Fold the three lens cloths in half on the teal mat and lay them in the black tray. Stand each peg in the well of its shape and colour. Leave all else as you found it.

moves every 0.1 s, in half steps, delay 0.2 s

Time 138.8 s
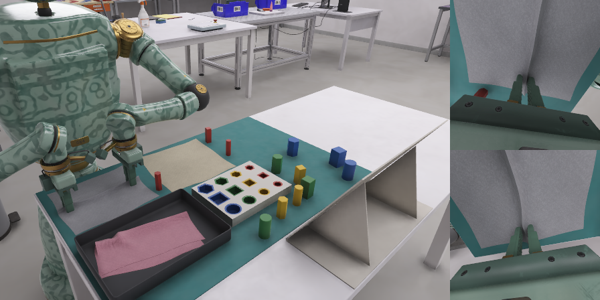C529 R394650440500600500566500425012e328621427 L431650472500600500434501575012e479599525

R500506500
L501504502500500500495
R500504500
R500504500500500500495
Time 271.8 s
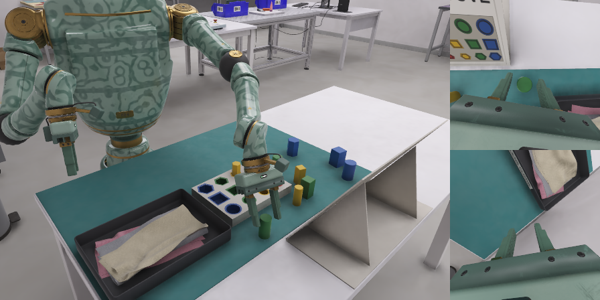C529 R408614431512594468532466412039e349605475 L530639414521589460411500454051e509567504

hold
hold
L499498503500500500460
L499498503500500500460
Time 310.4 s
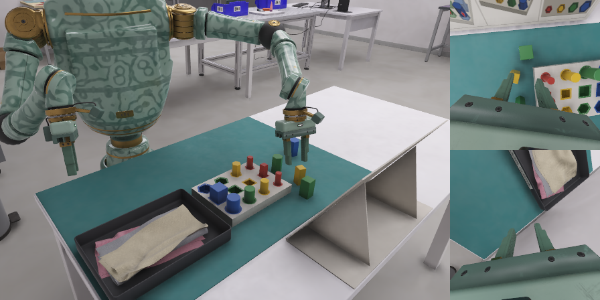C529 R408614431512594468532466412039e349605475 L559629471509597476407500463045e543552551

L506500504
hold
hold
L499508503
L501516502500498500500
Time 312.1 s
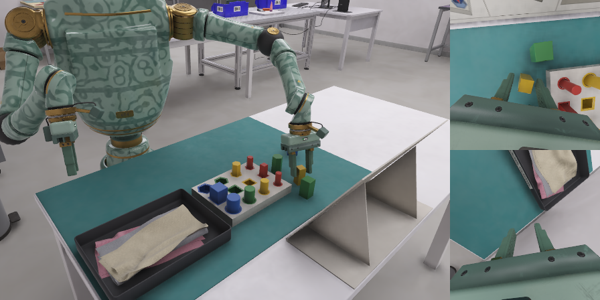C529 R408614431512594468532466412039e349605475 L563641473509597476407500463045e542558550

L498500501
hold
hold
L498484501
L496466500e504480509
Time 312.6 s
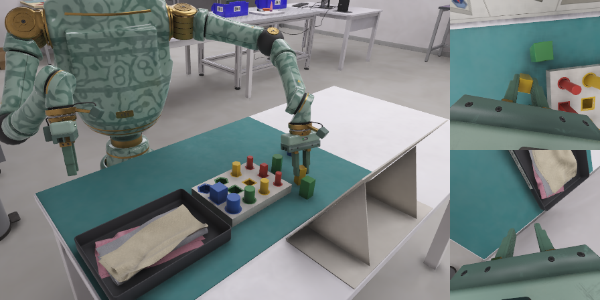C529 R408614431512594468532466412039e349605475 L563641473510597476407500463023e542558550

L488446499500498500500e507470510
L478432494500496500500
L466426493500492500500
L457430491500490500500
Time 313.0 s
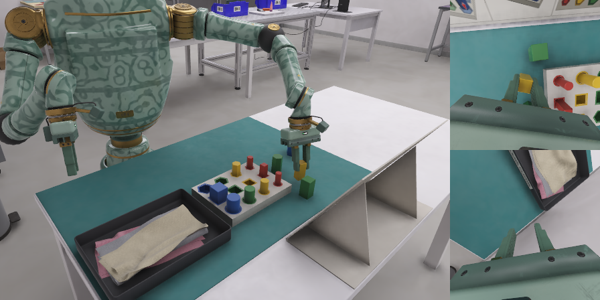C529 R408614432512594468532466412039e349606475 L561633473510597476408500462023e543552552

L440452487500486500500
L425476483501480502500
L416492478501476502500
L414498479500476500500
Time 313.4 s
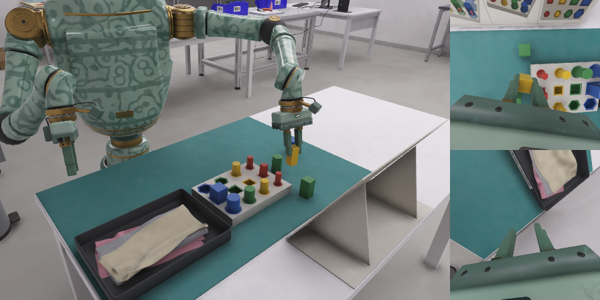C529 R408614432512594468532466412039e349605475 L552622471512596477411500455023e543549553

L415506481500478500500
L420516483500480500500
L434534485501486502500e485508456
L449546489501492502500e485512461
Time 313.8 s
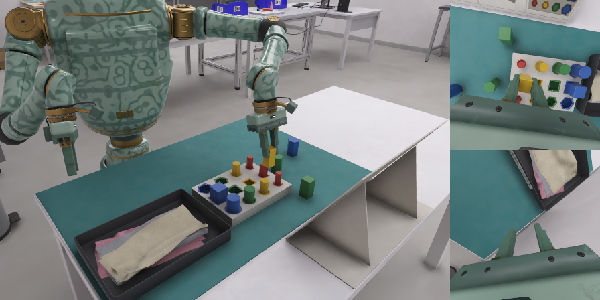C529 R408614431512594468532466412039e349605475 L535621466516596479420500440023e542548546

L469542494
L481530497
L491514500
hold
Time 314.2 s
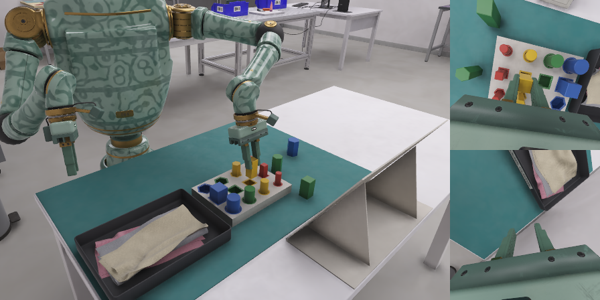C529 R408614431512594468532466412039e349605476 L524630464517597481424500435023e539551537

L501498502
hold
hold
hold
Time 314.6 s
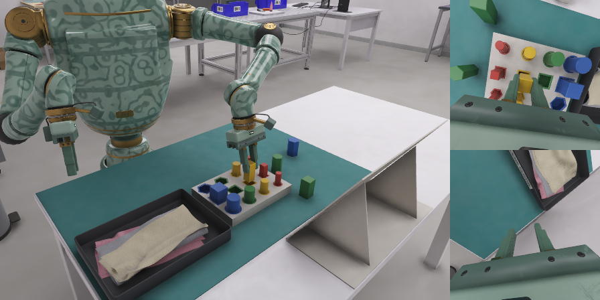C529 R408614431512594468532466412039e349605476 L523632463516597481424500435023e538552537

L501502502499498498500
L503506501
L501508502500500500500
L501508502
L500508500
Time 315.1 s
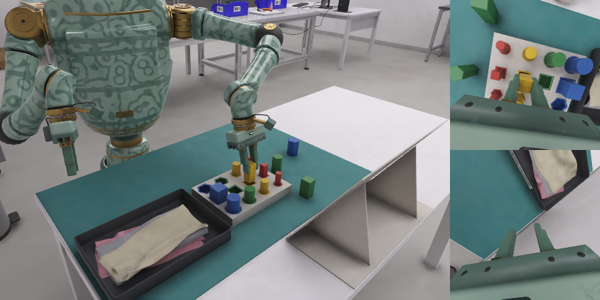C529 R408614431512594468532466412039e349605476 L523632464517597480425500434023e538552537

L500508500
L498506501
L498506501
hold
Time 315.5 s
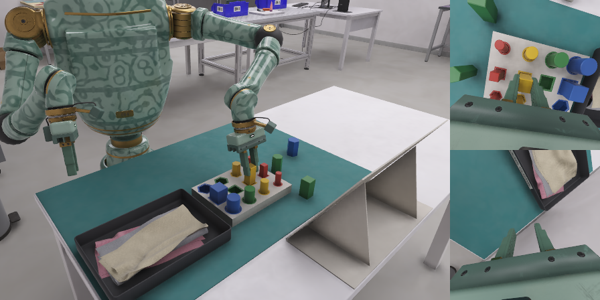C529 R408614431512594468532466412039e349605476 L523635464517597481424500434023e538554536

hold
hold
L499506503
L499512503
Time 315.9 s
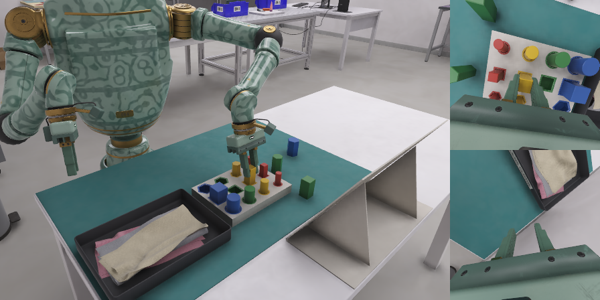C529 R408614431512594468532466412039e349605476 L523635464517597480424500435023e538554536

L500516500
L500514500
L500510500
L500506500
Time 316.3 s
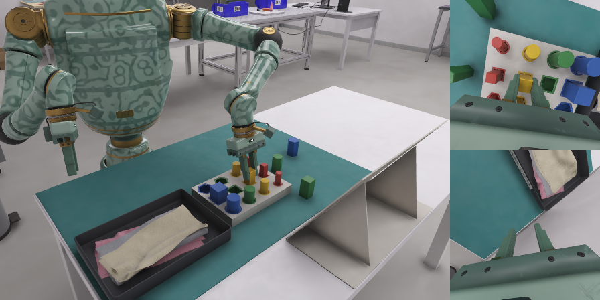C529 R408614431512594468532466412039e349605476 L523638464517597481424500435023e537555536

hold
L499502503
hold
hold
L501502502500500500513
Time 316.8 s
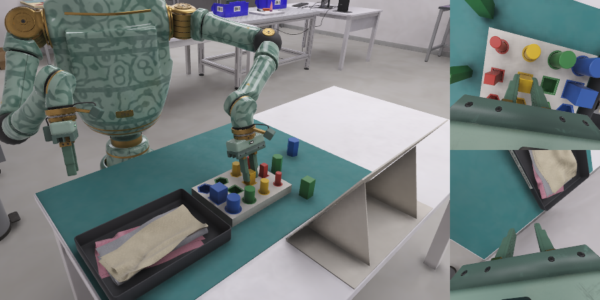C529 R408614431512594468532466412039e349605476 L523639464517597480424500435023e537556535

hold
hold
L498498501
hold
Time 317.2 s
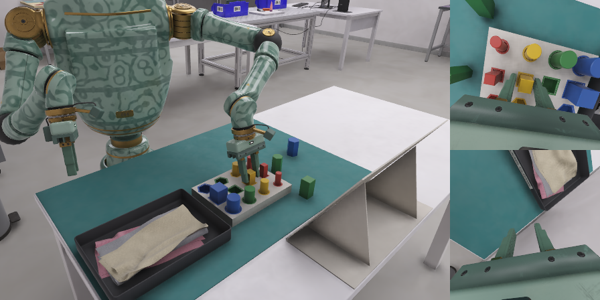C529 R408614431512594468532466412039e349605476 L523640464517597480424500435036e537556535

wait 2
L500490500
L500478500
L500466500
L501460502
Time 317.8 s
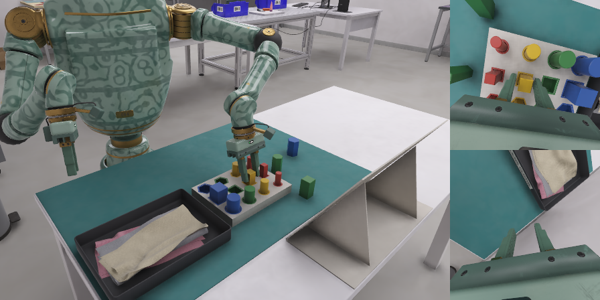C529 R408614431512594468532466412039e349605476 L523638464517597480424500435036e537556536

L503458501
L513462499500500500505
L541472493500498500500
L569484489497498499508
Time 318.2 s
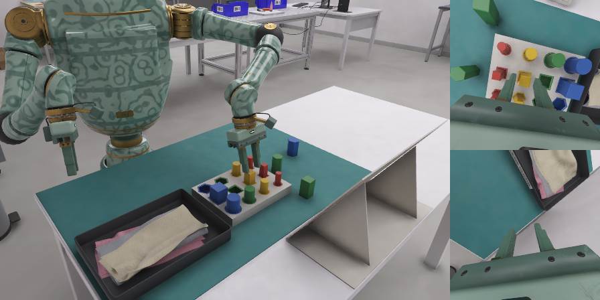C529 R408614431512594468532466412039e349605476 L524630464517596480424500435036e538552537

L586494486497498499500
L590502487498498496503
L588502487497498497500
L588504487497498497503e498502496
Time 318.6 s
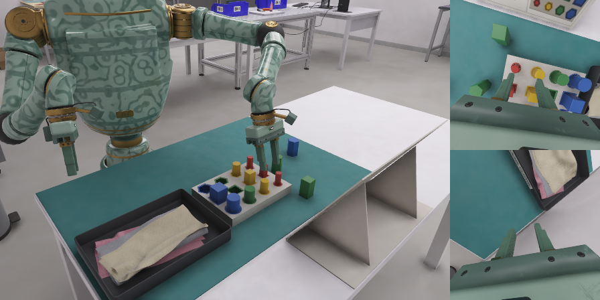C529 R408614432512594468532466412039e349605476 L539628461518596479425500434047e540551540

L588504487497496497500
L581504486
L564504492498498496500
L545504493
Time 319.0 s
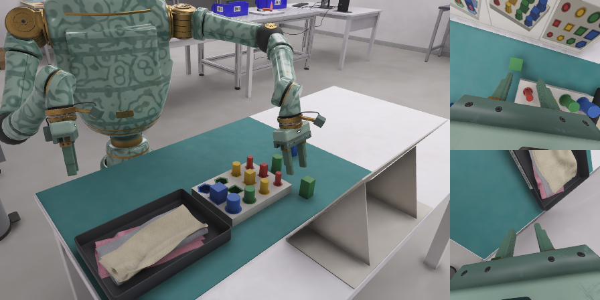C529 R408614431512594468532466412039e349605475 L557629459520596478427500432050e539552539

L523502497
L506500499
hold
hold
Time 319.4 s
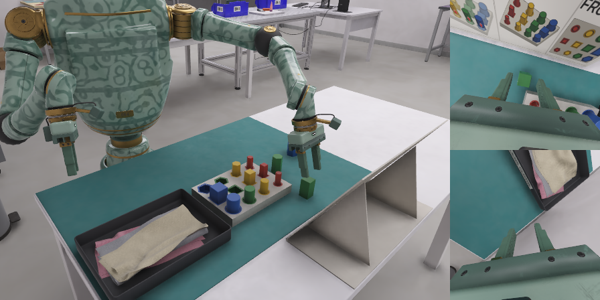C529 R408614431512594468532466412039e349605475 L566630457521595478427500432050e538554536

L500508500
L502516499
L501526497
L499532498
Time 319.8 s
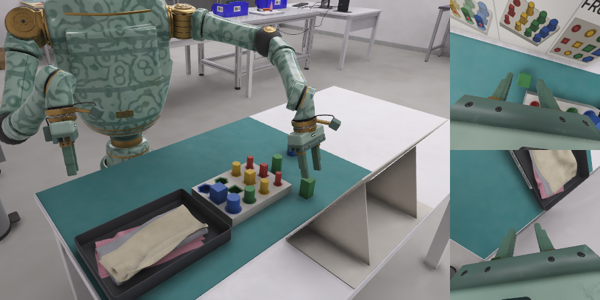C529 R408614431512594468532466412039e349605475 L566631457521595478427500432050e538555536

L500534500
L500534500
L500526500
L499518503
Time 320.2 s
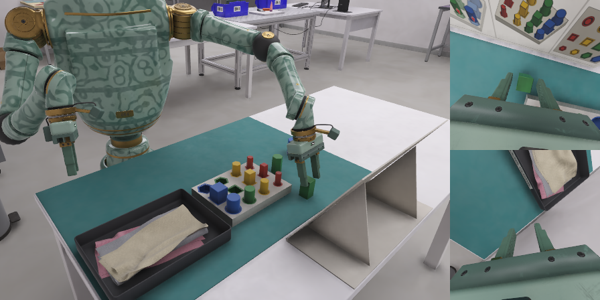C529 R408614431512594468532466412039e349605475 L566638457521595478427500432050e536558534

L499508503
hold
hold
L500500500498502501460
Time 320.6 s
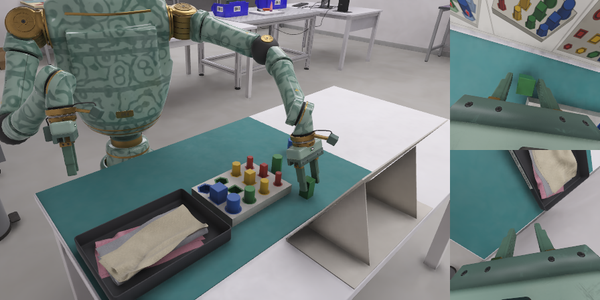C529 R408614431512594468532466412039e349605475 L566641457521595478427500432050e535561533

L500498500498502501460
L500498500500500500460
L500498500500500500490
L498498501500500500490
L499498503500500500490
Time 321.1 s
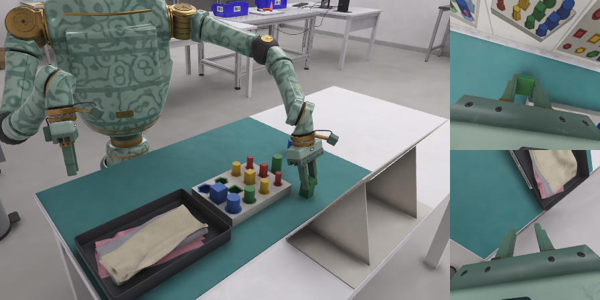C529 R408614431512594468532466412039e349605475 L566641457521595477426500432029e535561533

hold
hold
hold
hold
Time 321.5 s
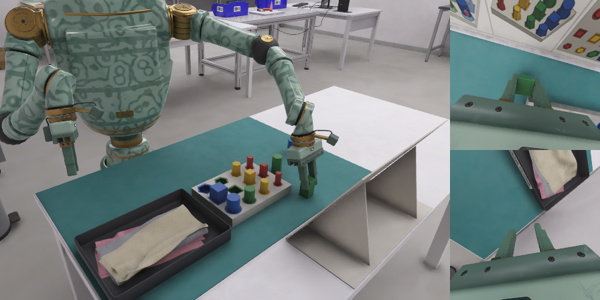C529 R408614431512594468532466412039e349605475 L566641457521595477426500432030e535561533

hold
L498484501
L496466500
L487444499
L476428500e514458518
L462422499e514454516
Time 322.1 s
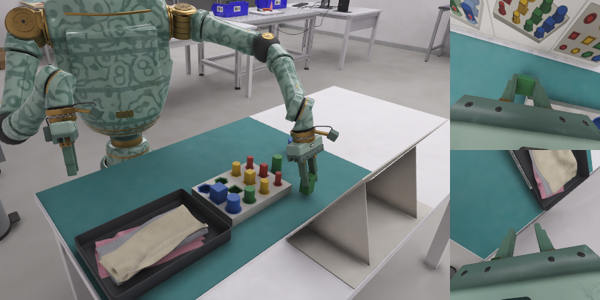C529 R408614431512594468532466412039e349605475 L565637457521595477426500432030e536559534

L452428499
L434454498
L417478495500502500500
L408492495
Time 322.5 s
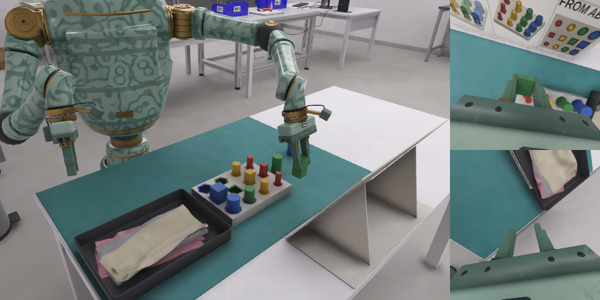C529 R408614432512594468532466412039e349605475 L554621456521595477427500432030e539549538

L404496496501502502500
L404500496
L404502496503502501500
L408506495e486494467
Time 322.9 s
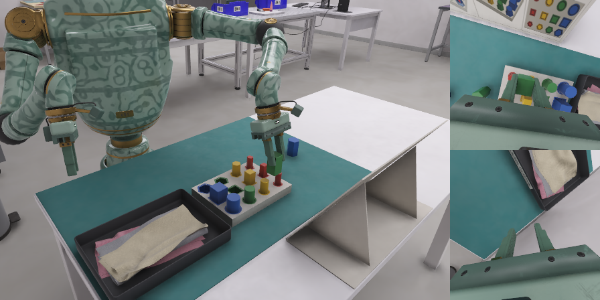C529 R408614431512594468532466412039e349605475 L537620455521595477426500433030e539549537

L413514495500502500500e483498466
L429532496e484510468
L445548500500502500500
L465544500
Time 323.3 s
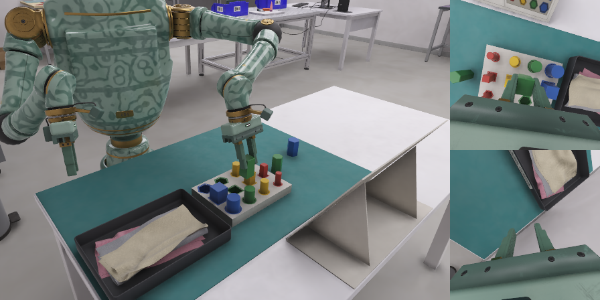C529 R408614431512594468532466412039e349605475 L518623454521595477425500434030e536548530

L480528500
L492514501
hold
hold
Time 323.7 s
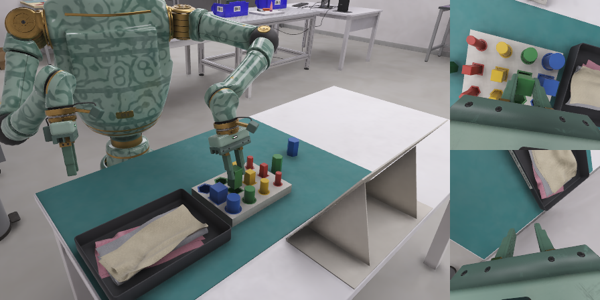C529 R408614431512594468532466412039e349605475 L512631454521595477425500434030e533552525

hold
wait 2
L502498499
hold
hold
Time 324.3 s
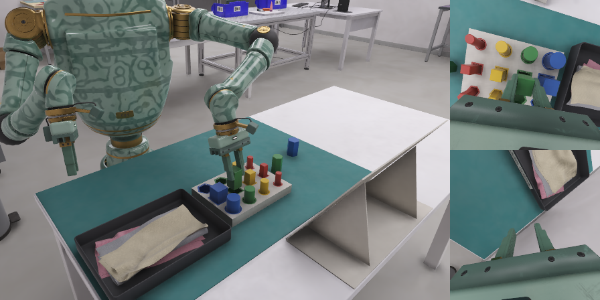C529 R408614431512594468532466412039e349606475 L512631454521595477425500434030e533553525

hold
L500502500
L500506500500502500500
L500508500
L500508500
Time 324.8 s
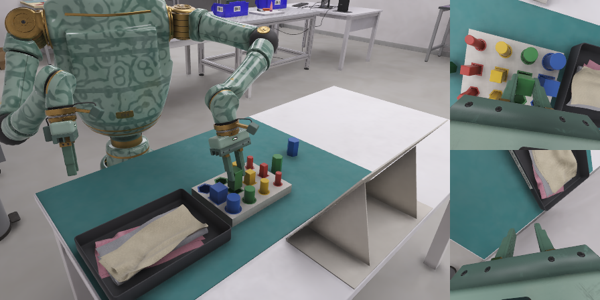C529 R408614431512594468532466412039e349606475 L512632453521595477424500434030e533553525

L498508501
L498508501
L498508501
L500506500
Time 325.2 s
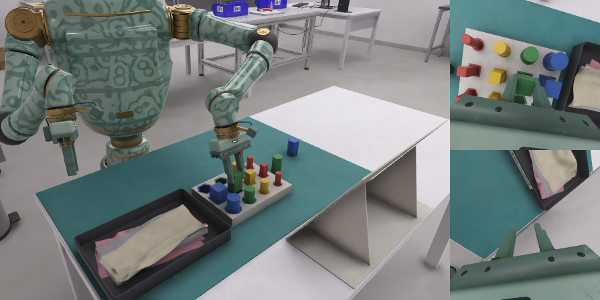C529 R408614431512594468532466412039e349606475 L512634453520595477424500435030e532554525

hold
hold
hold
L499506503
L499512503
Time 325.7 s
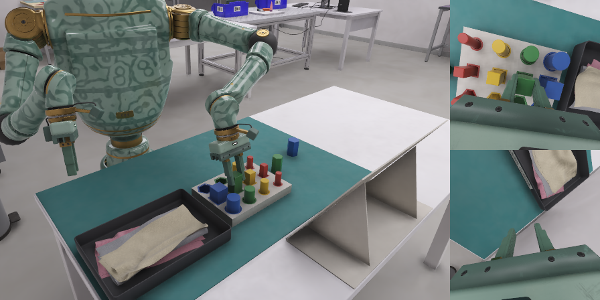C529 R408614431512594468532466412039e349606475 L512635453520595477424500435030e532555525

L500514500
L500514500
L499512503
L499506503
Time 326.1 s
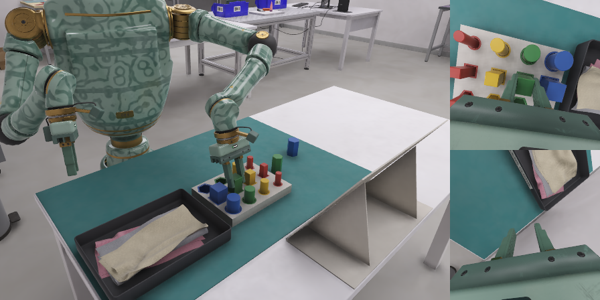C529 R408614431512594468532466412039e349606475 L512638453520595477424500435030e532556525

L500502500
hold
hold
L500500500500500500511
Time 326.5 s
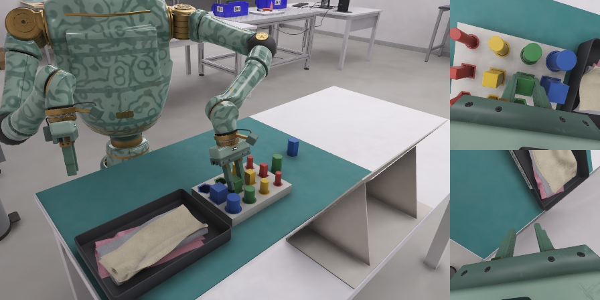C529 R408614432512594468532466412039e349605475 L512639453520595477424500435030e531557524

hold
hold
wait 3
L501490502
L499478503
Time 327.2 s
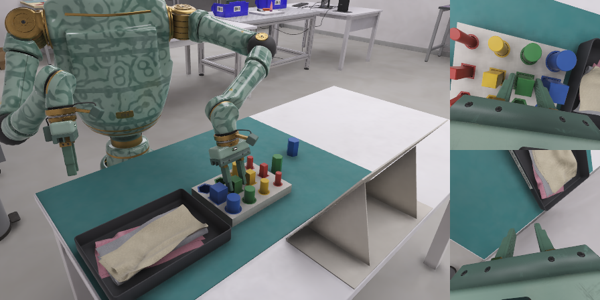C529 R408614431512594468532466412039e349606475 L512639453520595477424500435041e531557524

L498466501
L498460501
L504458505
L510462513501504502504
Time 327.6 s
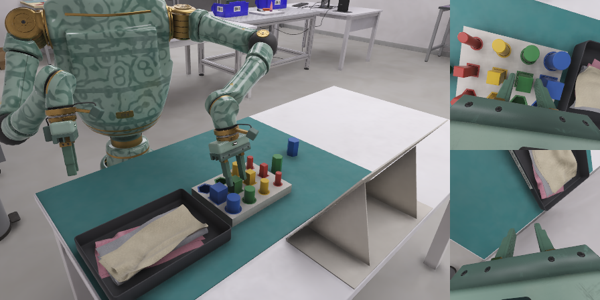C529 R408614431512594468532466412039e349606475 L512634453520595477424500435041e532555525

L528472534501512502500
L545484557501520502504
L557494569502524499500e536490587
L560500572502524499500e530490589
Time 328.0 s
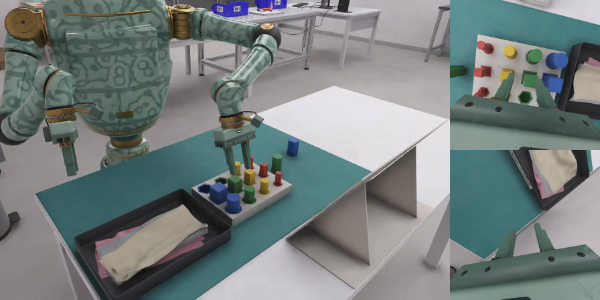C529 R408614431512594468532466412039e349606475 L516627458518595476420500440048e536551530

L560502572503524501500
L558502573503524501504
L557502571503526501500
L558502573503526501500
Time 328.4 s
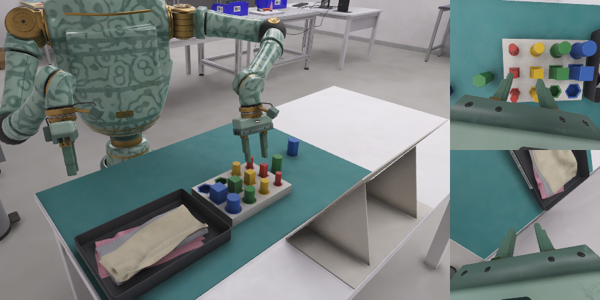C529 R408614431512594468532466412039e349606475 L529627474513596474411500455052e542550550

L558502573502524499500
L560502572502524499504
L557502571503526501500
L557502571501526502500
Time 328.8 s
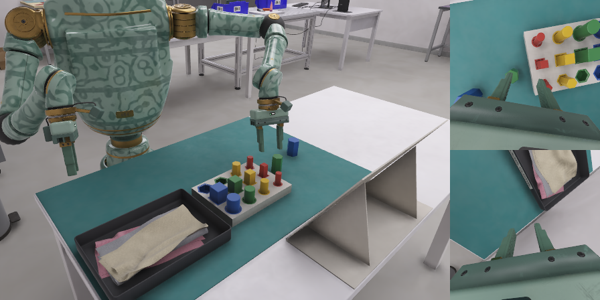C529 R408614431512594468532466412039e349605475 L541628489508596473404501473056e544549568

L558502573500526500500
L560502572502524499500
L557504571502522499500
L556504567502520499503
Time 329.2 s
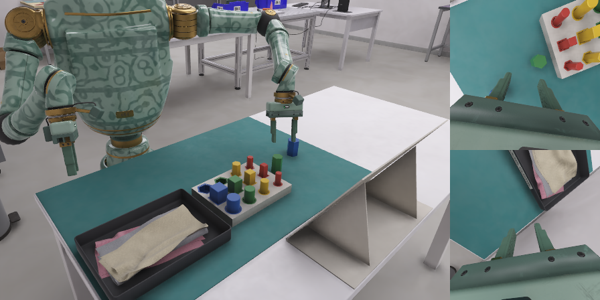C529 R408614432512594468532466412039e349605475 L554628504502596473400500491056e542548583

L544504555502516499500
L529502537502510499500
L514502518
L505500507500502500500
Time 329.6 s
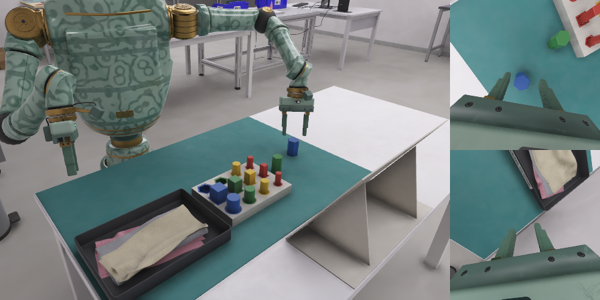C529 R408614432512594468532466412039e349605475 L564629517499596474400500505059e540546592

hold
hold
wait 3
L497500499
hold
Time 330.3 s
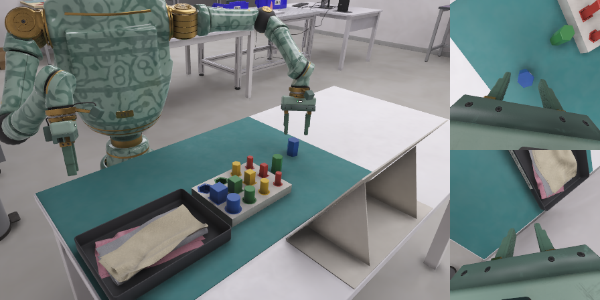C529 R408614431512594468532466412039e349605475 L565630519499597474400500506059e539546593

hold
hold
L497506499
L497516499
L496526500500502500500
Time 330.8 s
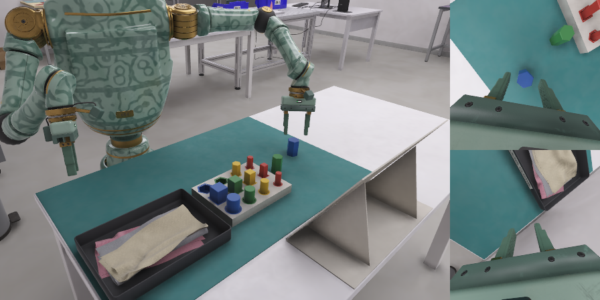C529 R408614431512594468532466412039e349605475 L565630519499597474400500506059e539546593

L496532502
L496536502
L498534501
L501526502
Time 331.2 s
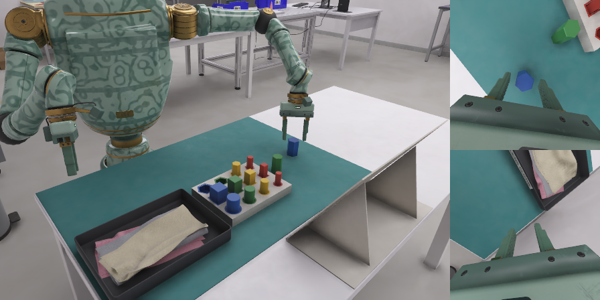C529 R408614432512594468532466412039e349605475 L564636518498597474400500507059e540547591

L500516500
L498508501
hold
hold
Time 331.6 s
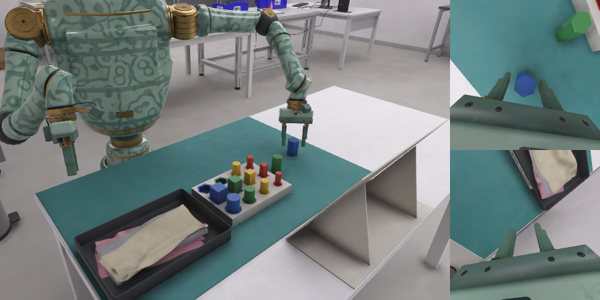C529 R408614431512594468532466412039e349605475 L564641518498597474400500507059e541548588

L500498500500500500460
L500498500500500500460
L500500500500500500460
L500500500500500500490
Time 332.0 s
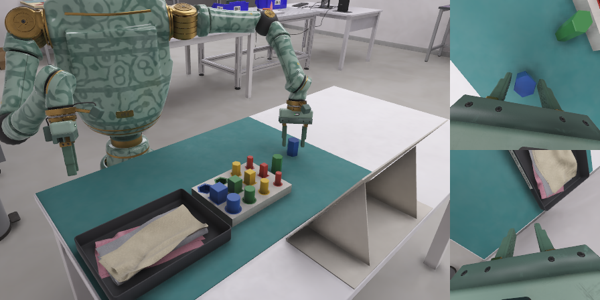C529 R408614431512594468532466412039e349605475 L564641518498597474400500507039e541548588

L500500500500500500490
L500500500500500500490
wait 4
L498484501
L497466499
L490442491500498500500
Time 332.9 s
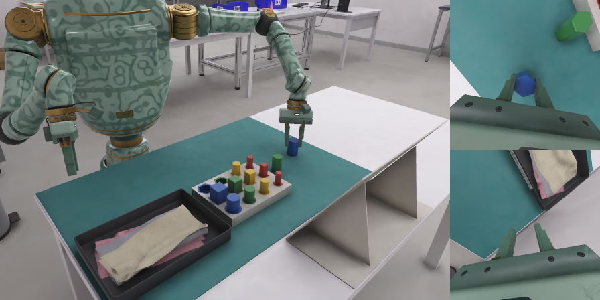C529 R408614432512594468532466412039e349605475 L564641518498597474400500507036e541548588

L479428483500496500500
L469422474500494500500
L460430468501494502500
L448454455501494502500
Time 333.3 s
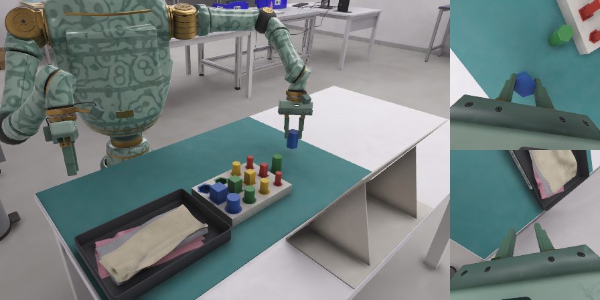C529 R408614432512594468532466412039e349605475 L562631517499597474400500505036e540546592

L434480444500494500500
L426496436500494500500
L424498437498494501500
L424498437498494501500
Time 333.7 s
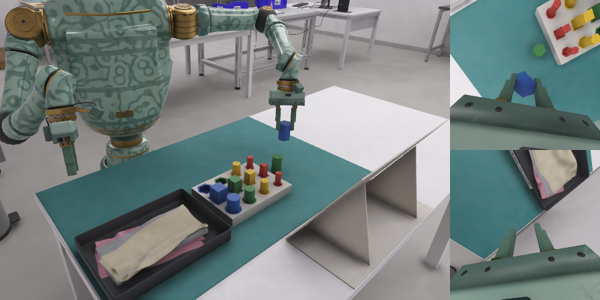C529 R408614432512594468532466412039e349605475 L551621507500597474400500500036e541546589

L425498439500494500500e513502431
L424498437501494502500
L428496436500494500500
L425500439500494500500
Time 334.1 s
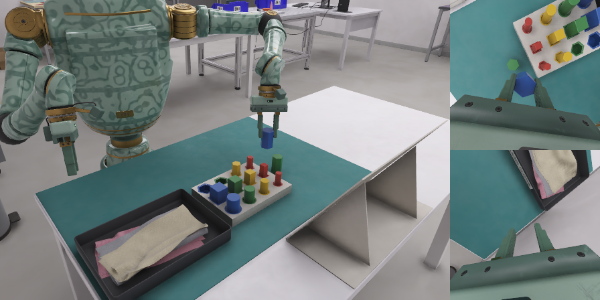C529 R408614432512594468532466412039e349605475 L535621494501597474400500496036e543548577

L425498439498492501500
L425498439498492501500
L425498439500494500500
L425498439500494500500
